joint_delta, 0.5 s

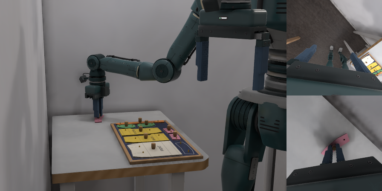R joints 12 26 68 67 -2 -96 -2, 216 -665 22, 0 0 -100, -93 -37 0, 12. L joints 109 33 -113 87 -73 79 -131, 517 169 307, 0 0 -100, 0 -100 0, 110. Torso joints 508. Base. Camera 1091 579 423, -65 -73 -21, -74 67 0

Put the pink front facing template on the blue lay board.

R499499498528501474496488 B500500500
